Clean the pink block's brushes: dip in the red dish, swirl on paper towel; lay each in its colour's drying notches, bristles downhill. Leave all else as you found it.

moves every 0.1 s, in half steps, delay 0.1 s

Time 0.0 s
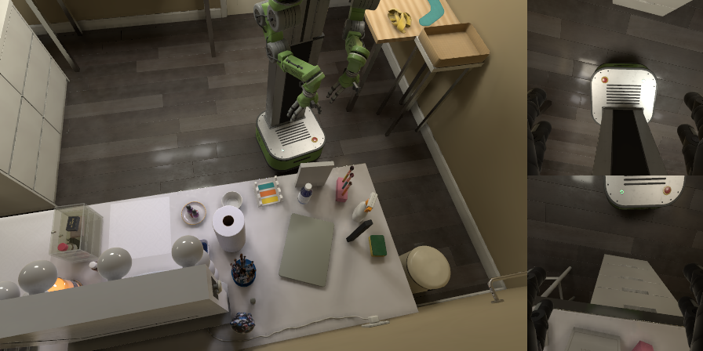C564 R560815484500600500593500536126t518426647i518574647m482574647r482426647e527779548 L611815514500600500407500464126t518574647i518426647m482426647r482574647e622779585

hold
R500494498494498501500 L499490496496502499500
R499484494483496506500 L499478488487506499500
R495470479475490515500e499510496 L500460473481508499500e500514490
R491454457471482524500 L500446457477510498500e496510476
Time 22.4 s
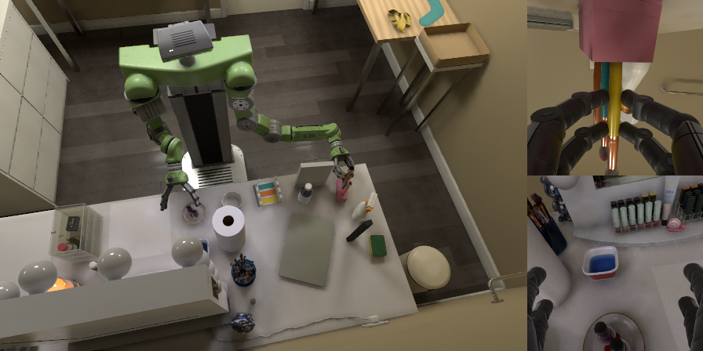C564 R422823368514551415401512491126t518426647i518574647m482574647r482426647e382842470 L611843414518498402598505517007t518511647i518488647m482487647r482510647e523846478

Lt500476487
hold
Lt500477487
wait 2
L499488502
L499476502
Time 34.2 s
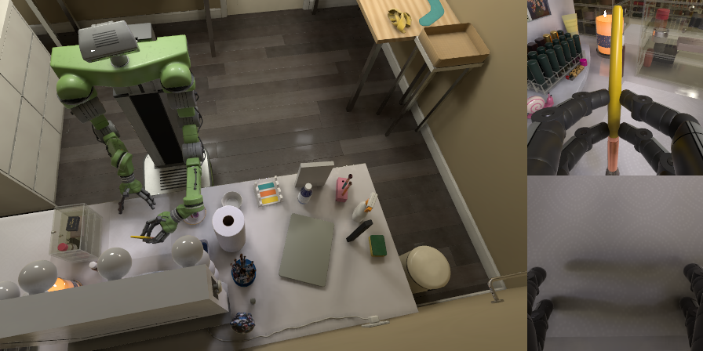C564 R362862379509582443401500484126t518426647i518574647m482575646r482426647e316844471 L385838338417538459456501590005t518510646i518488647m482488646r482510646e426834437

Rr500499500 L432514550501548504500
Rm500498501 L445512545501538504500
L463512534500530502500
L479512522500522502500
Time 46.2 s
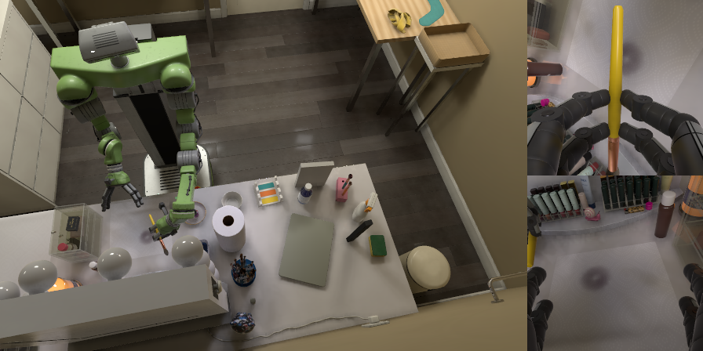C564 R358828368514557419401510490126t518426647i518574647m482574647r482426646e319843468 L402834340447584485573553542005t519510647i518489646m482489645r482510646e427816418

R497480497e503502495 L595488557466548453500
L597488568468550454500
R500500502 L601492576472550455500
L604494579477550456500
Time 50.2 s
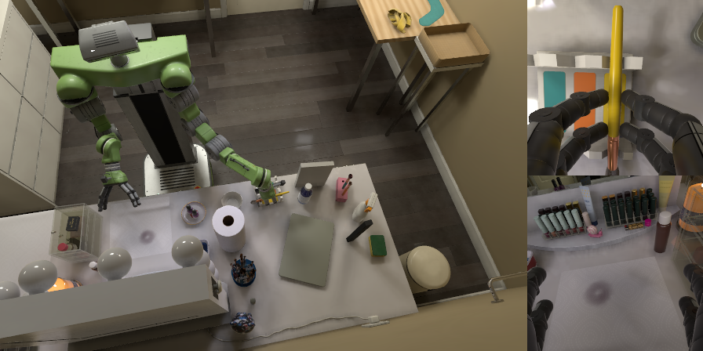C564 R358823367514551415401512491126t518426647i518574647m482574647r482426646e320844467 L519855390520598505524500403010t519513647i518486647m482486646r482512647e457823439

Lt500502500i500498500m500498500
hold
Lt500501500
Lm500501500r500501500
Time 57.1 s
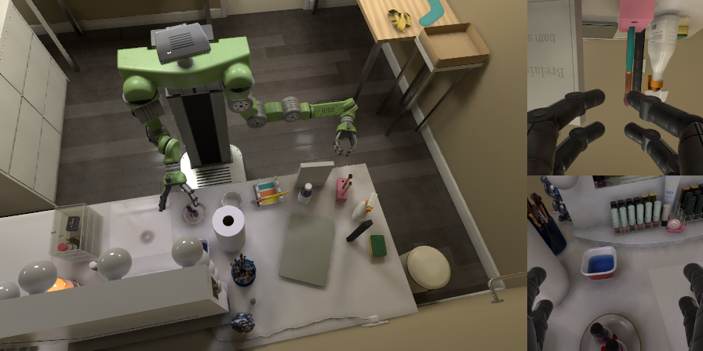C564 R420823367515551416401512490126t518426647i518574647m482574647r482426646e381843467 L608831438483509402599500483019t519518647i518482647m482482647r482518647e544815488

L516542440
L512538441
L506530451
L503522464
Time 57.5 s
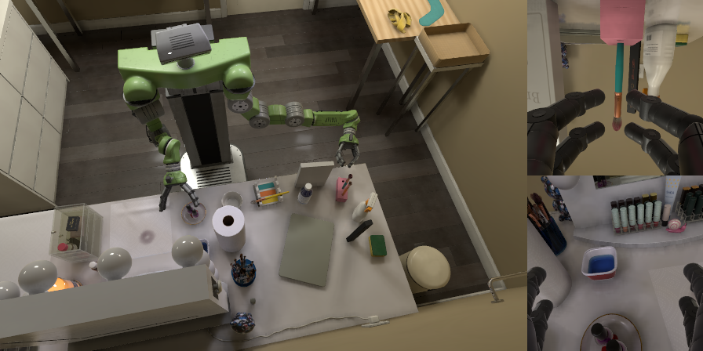C564 R420823367515551416401512490126t518426647i518574647m482574647r482426646e381843467 L612839426482508402598500482019t519518647i518482647m482482647r482518647e547818483

L500512482
hold
hold
hold
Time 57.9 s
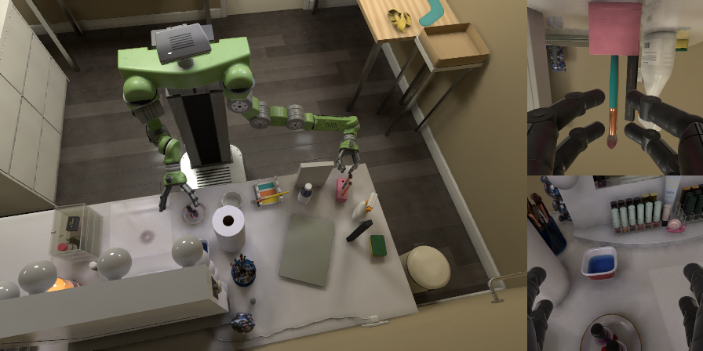C564 R420823367515551416401512490126t518426647i518574647m482574647r482426646e381843467 L612842421483509402599500483019t519518647i518482647m482482647r482518647e548819481

L492500475494500501500
L488504451488500503500
L485506440488500503500
L486502444490500500500
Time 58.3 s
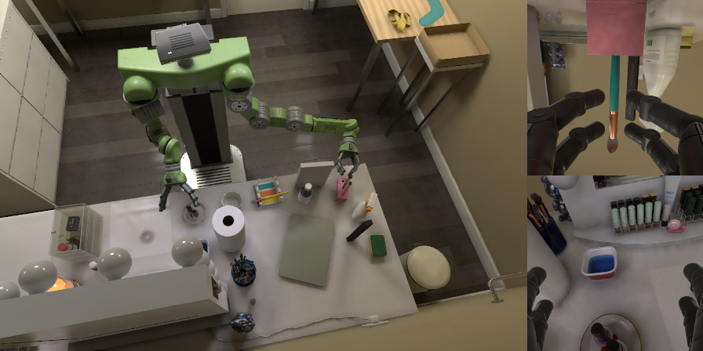C564 R420823367515551416401512490126t518426647i518574647m482574647r482426646e381843467 L611843416483505402598500483019t519518647i518482647m482482647r482518647e547821478

L488498453
L491498463
L494498475
Re500498500 L494498483e494512493
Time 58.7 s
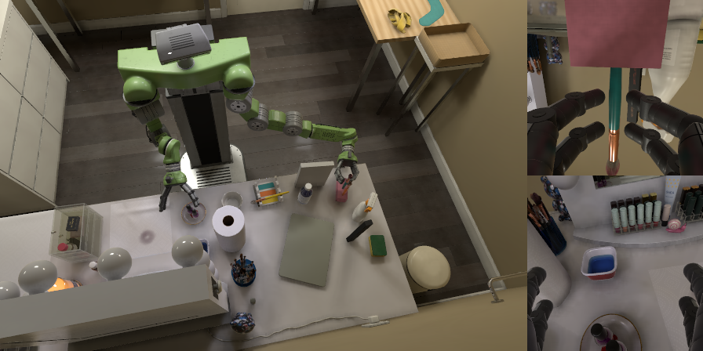C564 R420823367515551416401512490126t518426647i518574647m482574647r482426646e381843467 L609843406483500402598500483019t519518647i518482647m482482647r482518647e546823474

hold
hold
hold
hold
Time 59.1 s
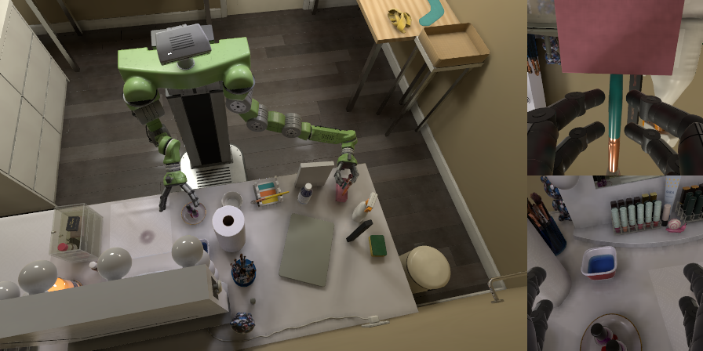C564 R420823367515552416401512490126t518426647i518574647m482574647r482426646e381843467 L609843404483500401599500483019t519518647i518482647m482482647r482518647e545825473

Lt500497500i500503500m500504500r500497500
Lt500495500i500505500m500506500r500495500
L497498503t500495500i500505500
Lt500495500i500505500m500506500r500495500
Lt500497500i500506500m500506500r500495500
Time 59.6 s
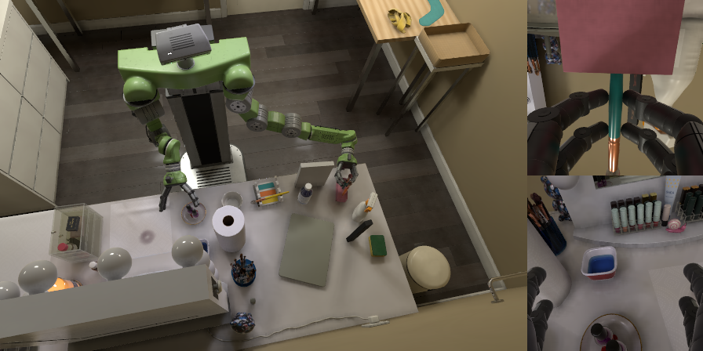C564 R420823367515551416401512490126t518426647i518574647m482574647r482426646e381843468 L609843404483500401599500483011t519513647i518486647m482487647r482514647e545825473

Lt500500499i500506500m500501500r500495500
Lt500491496i500512495m500513494r500488495
Lt500482491i500524487m500525486r500476487
L498496500t500475487i500532479m500534478r500467479
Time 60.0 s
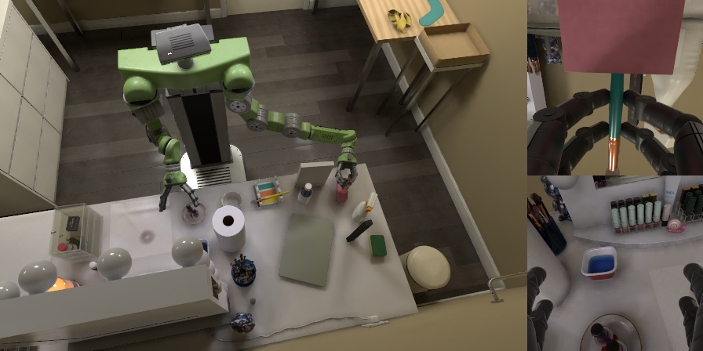C564 R420823367515551416401512490126t518426647i518574647m482574647r482426646e381843468 L609843404483500402598500483007t519513646i518489647m482488647r482512647e545825473

L498488500m500533479r500468480
L498476500r500469481
L498462500m500532481
L498450500
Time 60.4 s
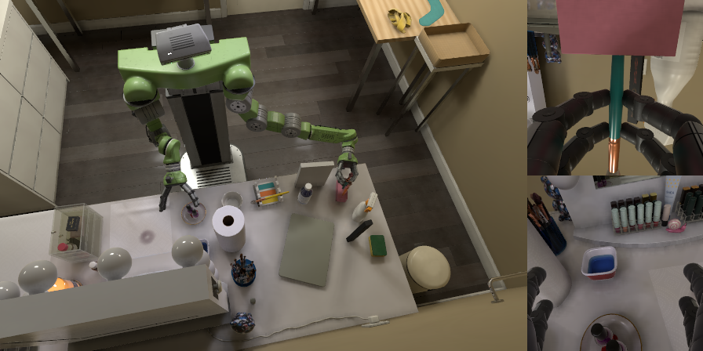C564 R420823367515551416401512490126t518426647i518574647m482574647r482426646e381843468 L609840404483500401599500483005t519511646i518490646m482490646r482511646e544825473

L498438500498500500500
L496430501500500500500
L499422502511502501500
L499416502520504507500
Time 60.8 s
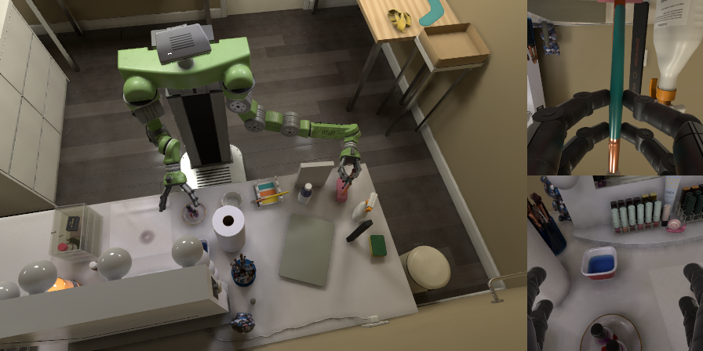C564 R420823367515551416401512490126t518426647i518574647m482574647r482426646e381843468 L609827404483501401599500483005t519511646i518490646m482490646r482511646e543823473

L498402499529502517500
L493392487536498530500
L477392465535492541500
L456404441529486550500
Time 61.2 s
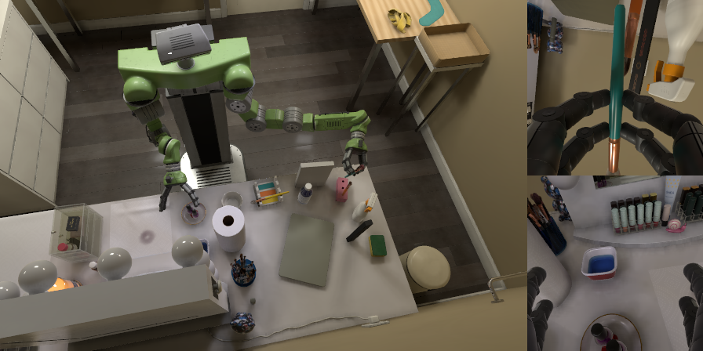C564 R421823367515551416401512490126t518426647i518574647m482574647r482426646e381843468 L608808402481520404597520485005t519511646i518490646m482490646r482511646e545812472

L436422427522484554500e465466466
Re501502498 L423438424516486554500e455476468
L413456431513488552500
L406468439513490550500
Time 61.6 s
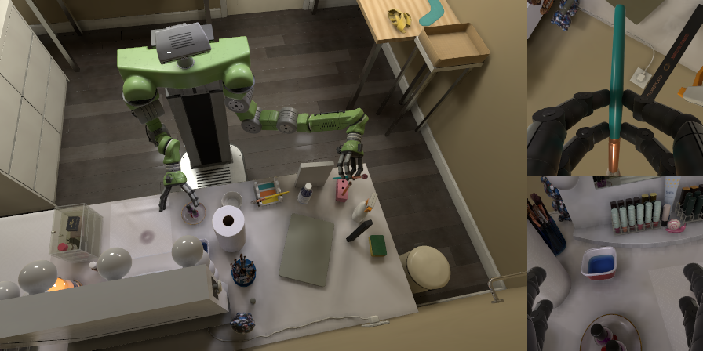C564 R420823367515551415401512490126t518426647i518574647m482574647r482426646e381843468 L595793387482528406583556501005t519511646i518490646m482490646r482511646e538804465

L410474454513494544500
Re500498500 L420482470516498537500e469504485
L439484480517502527500e488502484
Re500500500 L459484485515504519500e504498483
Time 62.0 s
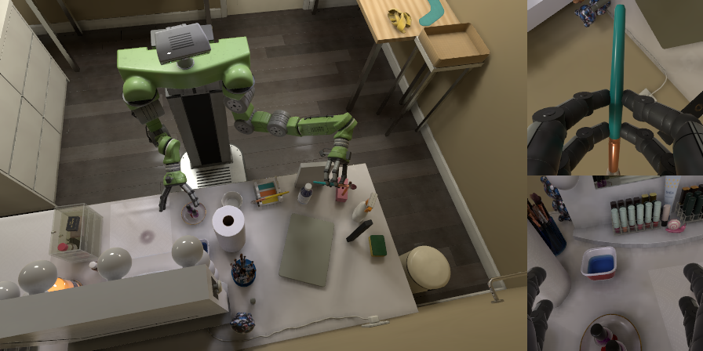C564 R420823367515551416401512490126t518426647i518574647m482574647r482426646e381843467 L577789378478532408563577512005t519511646i518490646m482490646r482511646e528804461

L480488493
L492494500503502503500
hold
hold
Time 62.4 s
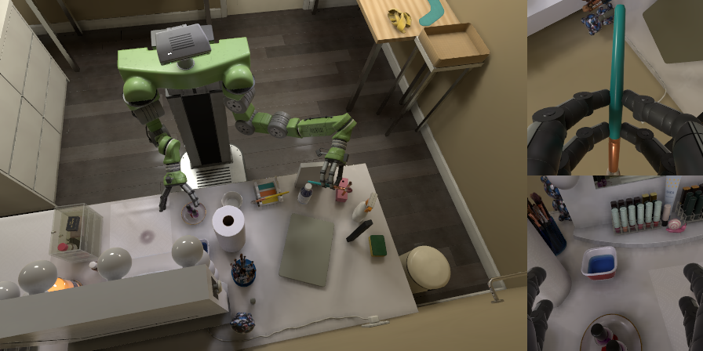C564 R421823367515552416401512490126t518426647i518574647m482574647r482426646e381843467 L574787377474536410558580515005t519511646i518490646m482490646r482511646e529804459

B500499500
B499493500
B497482500
B495468500
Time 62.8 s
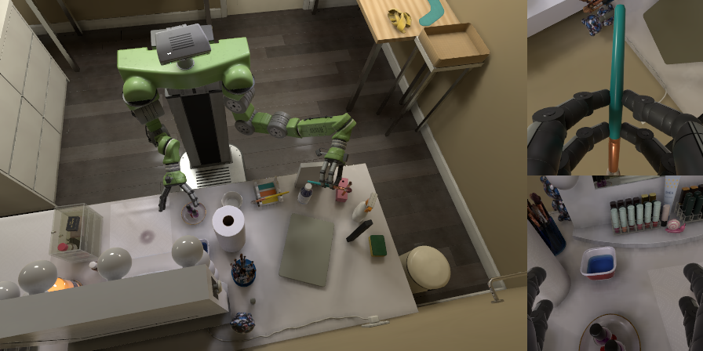C564 R419823367515552416401511490126t518426647i518574647m482574647r482426646e380843467 L573788377474536410558580515005t519511646i518490646m482490646r482511646e528804459

B493456500
B491445500
B489439500
B489436500
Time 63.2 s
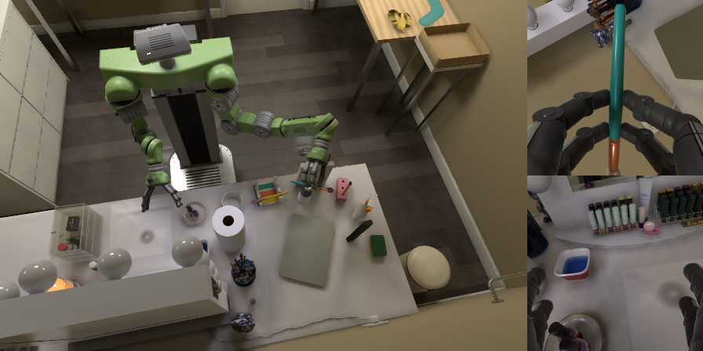C564 R399823366515551416401512490126t518426647i518574647m482574647r482426646e363843467 L552787376474536410558580515005t519511646i518490646m482490646r482511646e510804459

B489436500
B490438500
B491444500
B492452500
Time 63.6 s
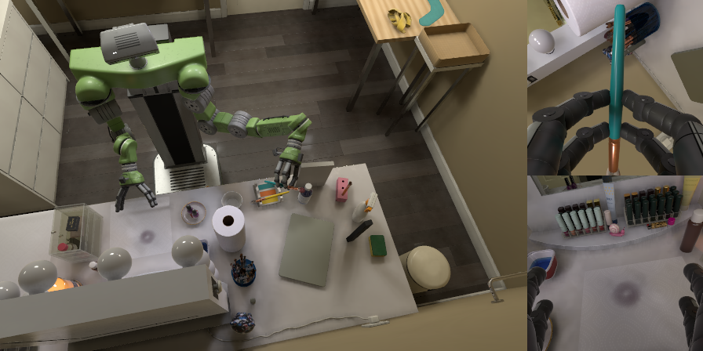C564 R372823366515551416401512490126t518426647i518574647m482574647r482426646e336843467 L526787376474536410558580515005t519511646i518490646m482490646r482511646e484804458

B494464500
R505498503 L505502503 B496477500
B499490500
Lt500477488m500531482r500468480
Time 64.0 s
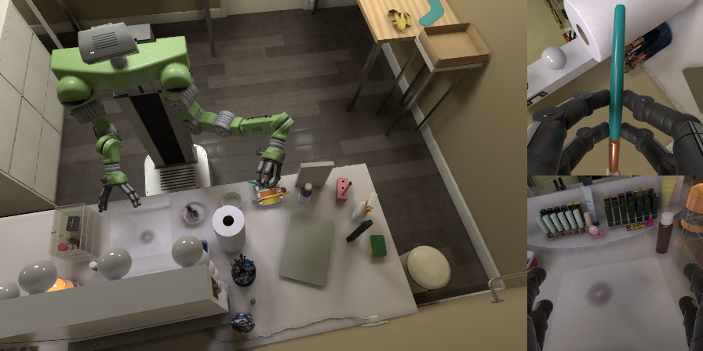C564 R358823366515551416401512490126t518426647i518574647m482574647r482426646e320843466 L511787376474536410559580515005t519511646i518490646m482490646r482511646e468804458

hold
hold
hold
hold
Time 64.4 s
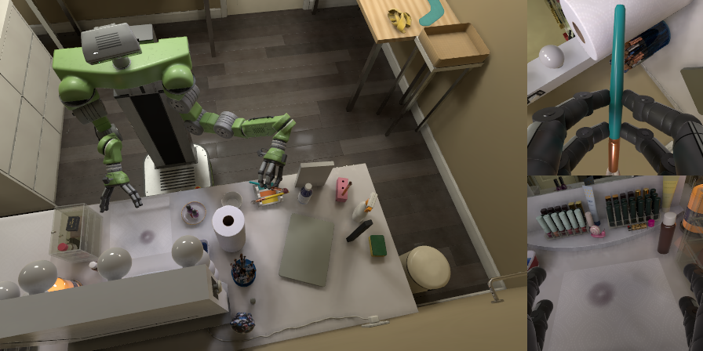C564 R360823366515552416401512490126t518426647i518574647m482574647r482426646e320843466 L513788376474536410558580515005t519511646i518490646m482489646r482511646e467804458

Re500498500 L492496500502490501500e492512500
Re500496500 L491500496507480504500e483524498
L482500492511470510500
L468496487512464514500
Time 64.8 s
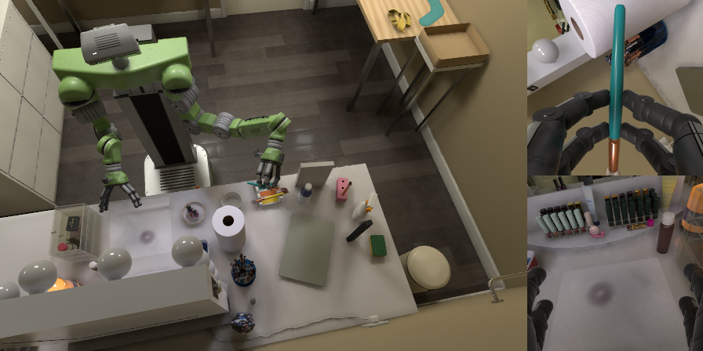C564 R359823366515552416401512490126t518426647i518574647m482574647r482426646e320843466 L511788375482538409555581523005t519511646i518490646m482489646r482511646e465806458

L454492483512458516500
L443490479511454520500
L426490477509448527500
L411490475506444532500
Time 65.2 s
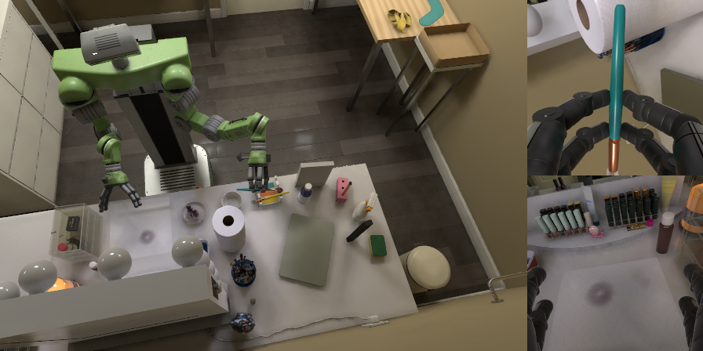C564 R359823366515552416401512490126t518426647i518574647m482574647r482426646e319843467 L502787371505545411533584544005t519511646i518490646m482489646r482511646e454811457

L397490474500444535500
L387490477495444538500
L384496480490446542500
L384504482486450543500
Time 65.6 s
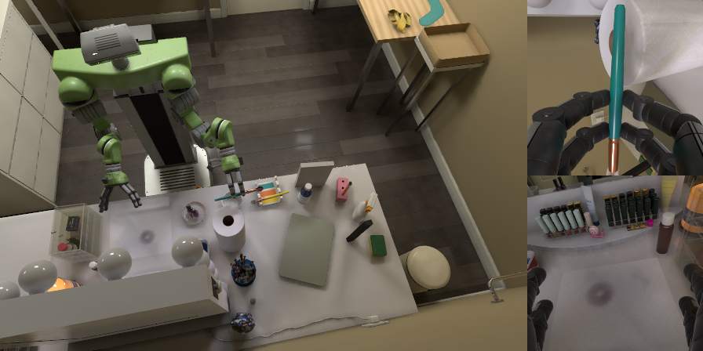C564 R359823366515552416401512490126t518426647i518574647m482574647r482426646e319843466 L481785366528549417491587548005t519511646i518490646m482489646r482511646e441818453

L386516479480454544500
L387526477475458548500
L393540467469464551500
L403552456466470552500
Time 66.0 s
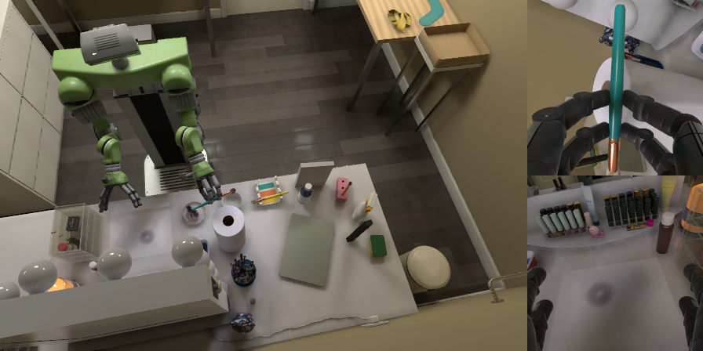C564 R359823366515552416401512490126t518426647i518574647m482574647r482426646e319843466 L458789361538547421450583525005t519511646i518490646m482489646r482511646e427823452

L419564442464476554500
L437572429465484556500
L457576418467492556500
L474576412470496553500
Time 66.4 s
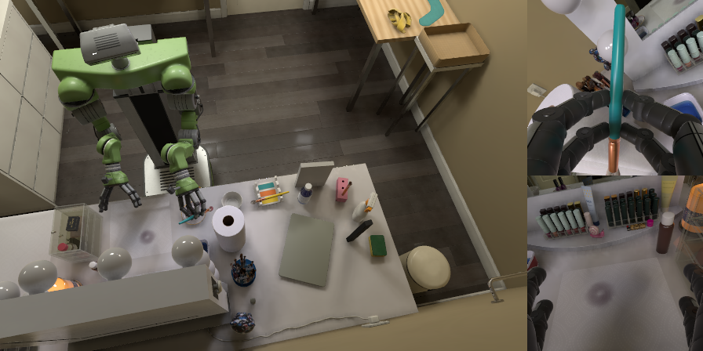C564 R359823366515551416401512490126t518426647i518574647m482574647r482426646e319843466 L442803348534542416420559497005t519511646i518490646m482489646r482511646e421831454

L490574410474498552500
L499570412476498551500
L505560422479496549500
L507548438484496543500
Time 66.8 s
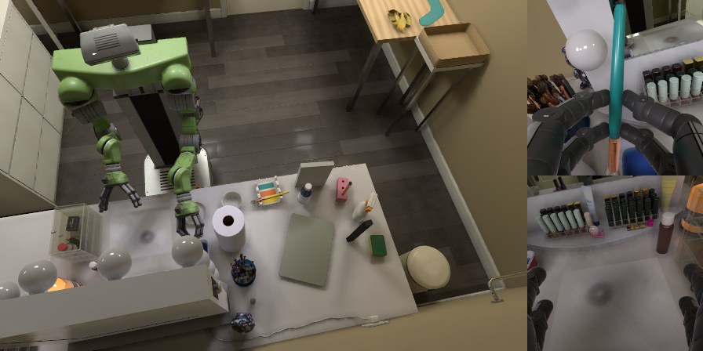C564 R359823366515551416401512490126t518426647i518574647m482574647r482426646e319843466 L439818328522537410404525487005t519511646i518490646m482489646r482511646e422836451

L507532463488496536500
L506520482490496527500
L505508495495496514500
hold
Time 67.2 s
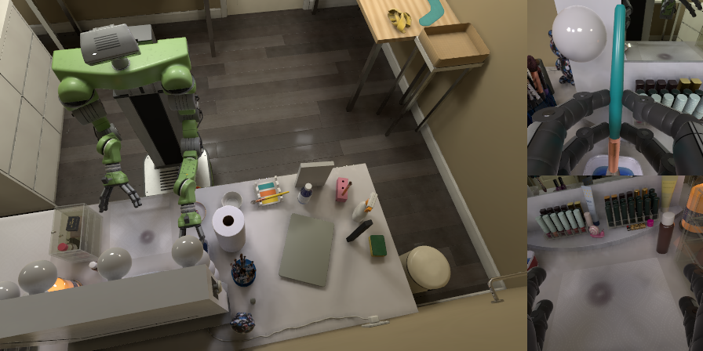C564 R359823366515551416401512490126t518426647i518574647m482574647r482426646e319843467 L440825321517534408402501483005t519511646i518490646m482489646r482511646e423838448

hold
L502498501498500500500
hold
hold
hold
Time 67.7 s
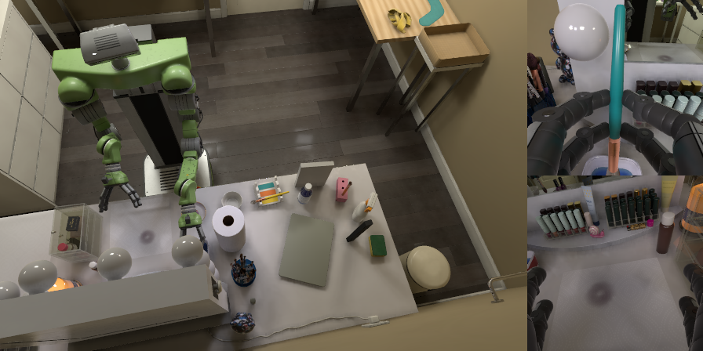C564 R359823366515551416401512490126t518426647i518574647m482574647r482426646e319843467 L440825321517534407402500482005t519511646i518490646m482489646r482511646e424838448

L499498502
hold
L500498502
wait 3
L499522504
L500546506
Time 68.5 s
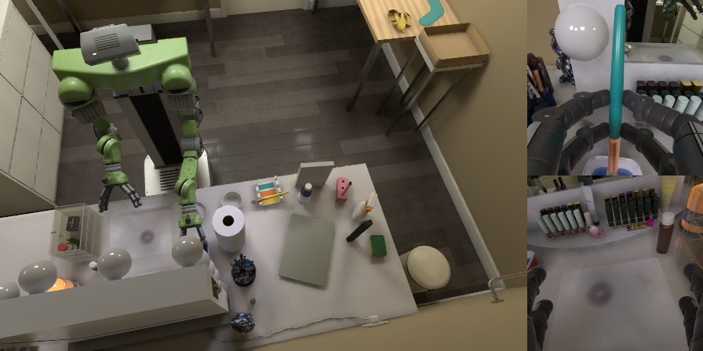C564 R359823366515551416401512490126t518426647i518574647m482574647r482426646e319843467 L440825321517534407402500482005t519511646i518490646m482489646r482511646e424838448

L501562504
L500560502
L500552502
L499538502
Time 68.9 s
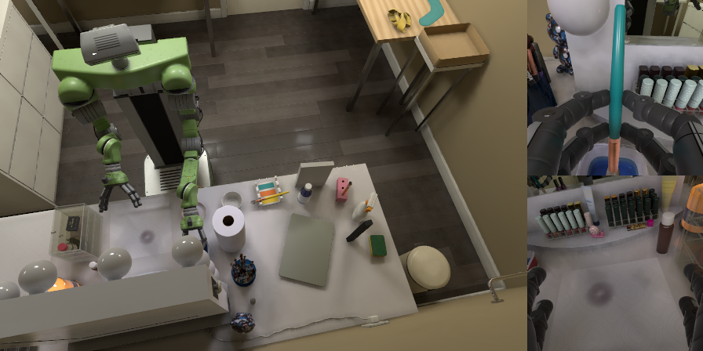C564 R359823366515551416401512490126t518426647i518574647m482574647r482426646e319843467 L440836321517534408402500482005t519511646i518490646m482489646r482511646e423842451

L499524502
L500512502
L500504502
Lm500530483r500468479
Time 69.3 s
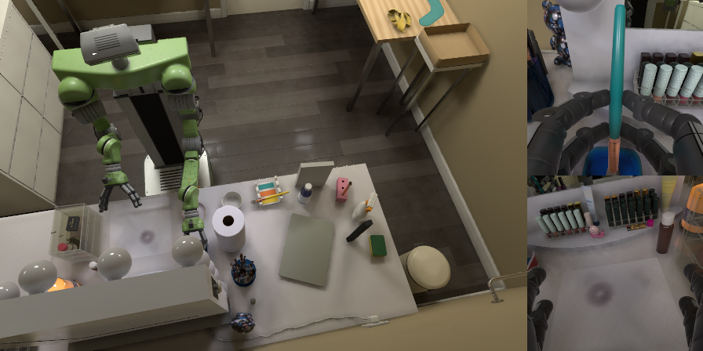C564 R359823366515551416401512490126t518426647i518574647m482574647r482426646e319843467 L440842321517534407402500482005t519511646i518490646m482489646r482511646e423843453

hold
hold
hold
R501516512507494502500 L500490502
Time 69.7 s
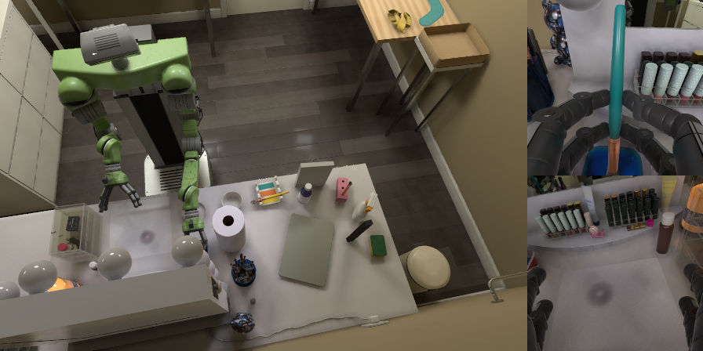C564 R359823366515551416401512490126t518426647i518574647m482574647r482426646e319843467 L440842321517534407402500482005t519511646i518490646m482489646r482511646e423843453

R501534522514490505500 L500480502
R504554532520490505500e489506515 L500466502
R505570538523490509500e489510515 L499452502
R507588537528494514500e489508513 L498440500
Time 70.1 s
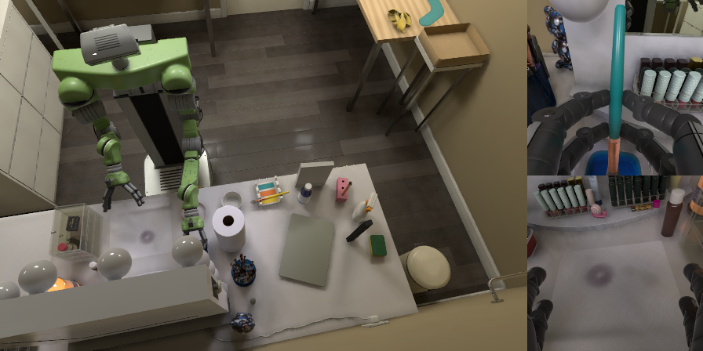C564 R359831371518560422402510485126t518426647i518574647m482574647r482426646e318843469 L440838321517534407402500482005t519511646i518490646m482489646r482511646e423843452

R508598533531496515500 L494436501500502500500
R509596527529500516500 L476450510502516500500
R507584521526502514500 L451470518502530500500
R503564514521502509500 L424488527501544498500
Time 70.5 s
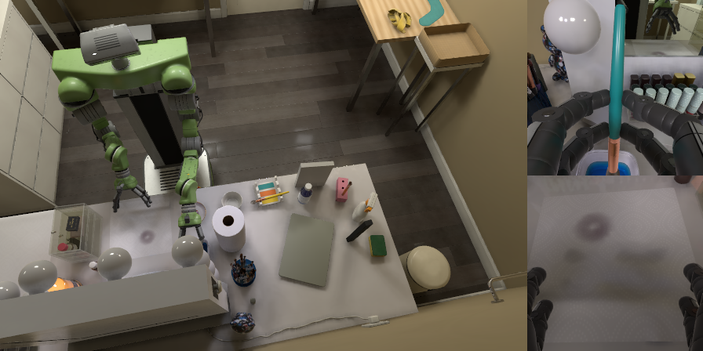C564 R361852377512576437401503485126t518426647i518574647m482574647r482426646e316844471 L437827322510535407401501489005t519511646i518490646m482489646r482511646e424839450

R502546508514500507500 L405498532501554498500
R501532504 L395508532500562500500
R500522502 L391516533500566502500
R499516502 L391526533502570501500
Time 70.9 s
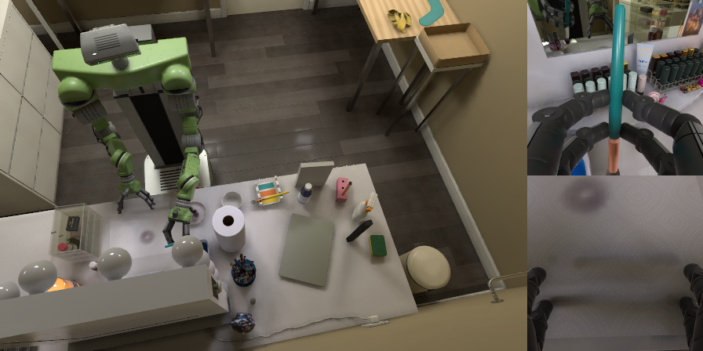C564 R361861378508582443401500485126t518426647i518574647m482574647r482426646e316844470 L416827328475535410404502527005t519511646i518490646m482489646r482511646e424839453

R498512500 L390528531502572501500
R499510502 L392530529502574501500
L394532531502574501500
L394530531500574502500
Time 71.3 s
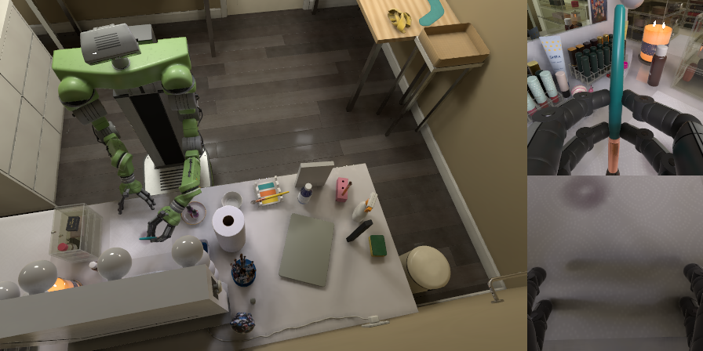C564 R361862378508581443401500485126t518426647i518574647m482575647r482426646e316845470 L392833336435536433428501570005t519511646i518490646m482489646r482511646e424839450

Rm500499500r500500501 L393528533500574502500
L395524534500570502500
L402520535500562502500
L415516532500552502500
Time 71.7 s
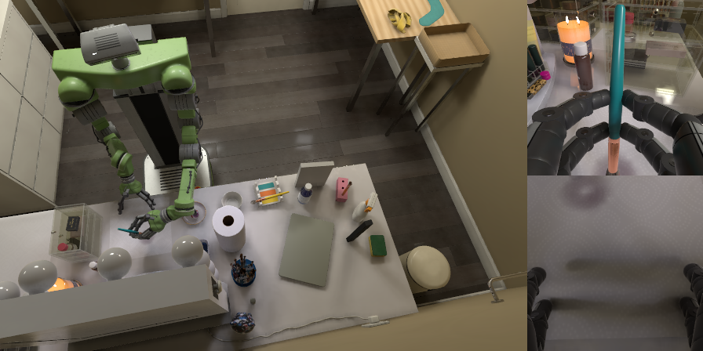C564 R361862378509582443401500485126t518426647i518574647m482574646r482425647e316845471 L370839343411536472470500595005t519511646i518490646m482489646r482511646e423835437

R500510502m500499500r500501500 L432514525500542502500
L453514518500530502500
L470514514500520502500
L485508508500510500500
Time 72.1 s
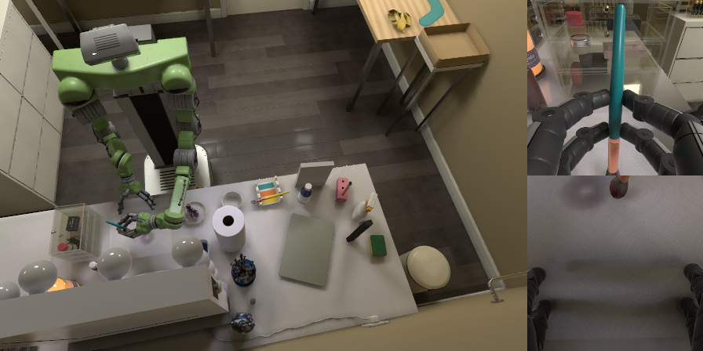C564 R361862378509582443401500485126t518426647i518574647m482575646r482425646e316845471 L357842349406534497496500600005t519511646i518490646m482489646r482511646e419831427

L495502503500504500500
Rm500498501
Rr500502501
hold
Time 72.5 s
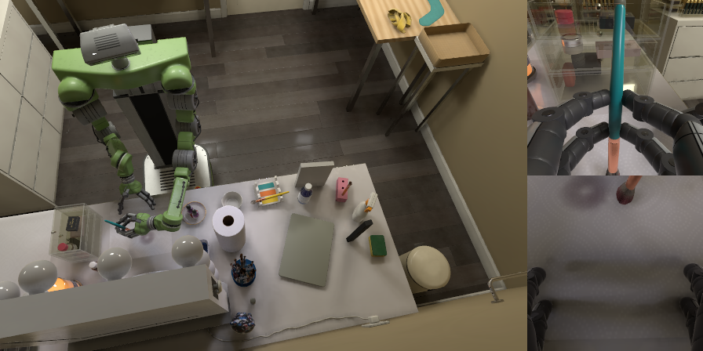C564 R361862378509582443401500485126t518426647i518574647m482575646r482426646e316845471 L356843349406534500500500600005t519511646i518490646m482489646r482511646e419830426

Rm500498502 Lt500478488i500532479r500468480
L502498500
hold
Rm500497501 L502500500
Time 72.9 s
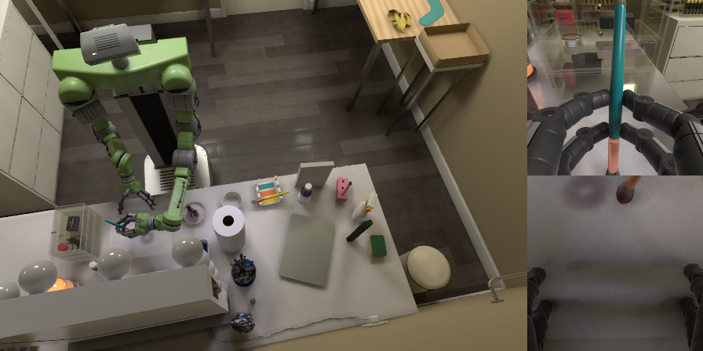C564 R361862378509582443401500485126t518426647i518574647m482575647r482426647e316845471 L356843349406534500500500600005t519511646i518490646m482489646r482511646e419830426

hold
hold
hold
hold
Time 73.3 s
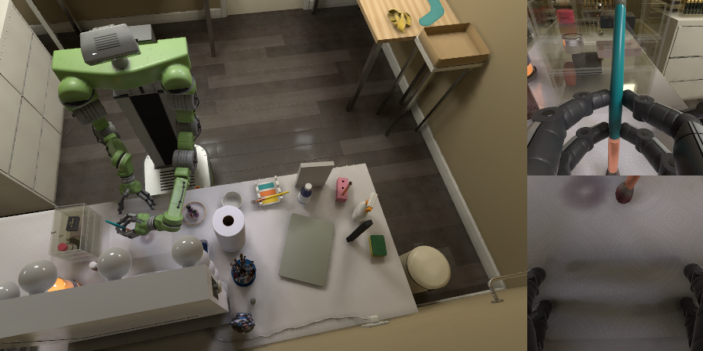C564 R361862378509582443401500485126t518426647i518574647m482575646r482426647e316845470 L356843349406534500500500600005t519511646i518490646m482489646r482511646e419830426

hold
hold
hold
L500502502
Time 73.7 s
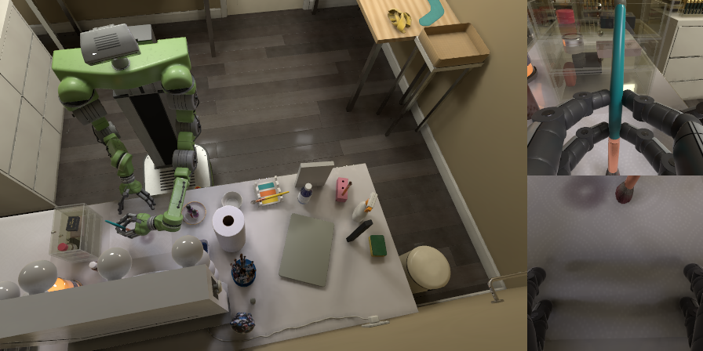C564 R361862378509582443401500485126t518426647i518574647m482575646r482426647e316845470 L356843349406534500500500600005t519511646i518490646m482489646r482511646e419830426

Rm500497502 L500504502
L500504502
Rm500496502 L500504500
Rm500496501 L500504500
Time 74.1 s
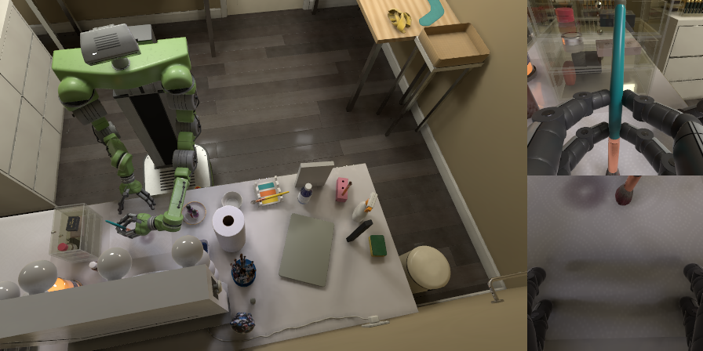C564 R361862378509582443401500485126t518426647i518574647m482575647r482426647e316845470 L356844349406534500500500600005t519511646i518490646m482489646r482511646e419830426

L500504500
hold
L500504502
L500506502
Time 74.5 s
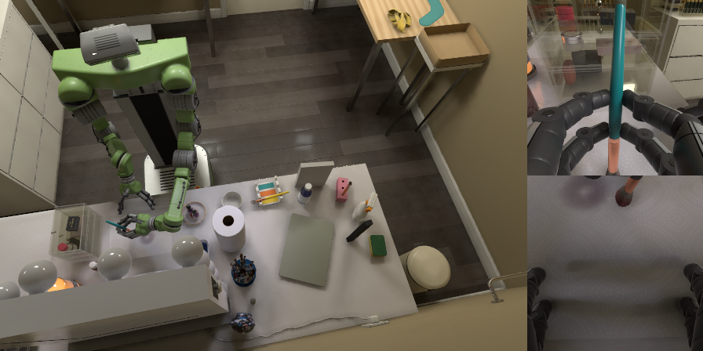C564 R361862378509582443401500485126t518426647i518574647m482574646r482426646e316845470 L356844349406534500500500600005t519511646i518490646m482489646r482511646e419831426

L500506502
R500500500 L502498501
Rr500503501
L500500500
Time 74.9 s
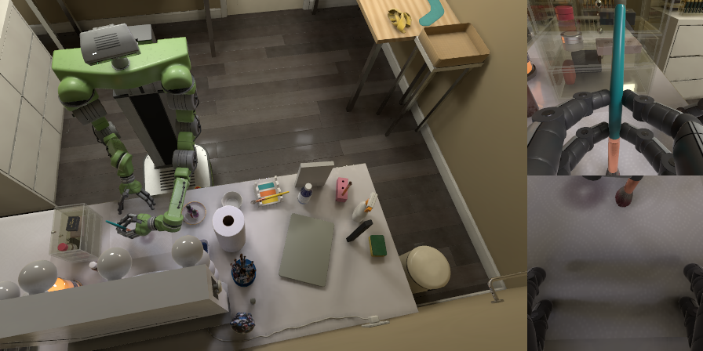C564 R361862378509582443401500485126t518426647i518574647m482573647r482426647e316845470 L356844349406534500499500600005t519511646i518490646m482489646r482511646e419831426

hold
hold
hold
hold
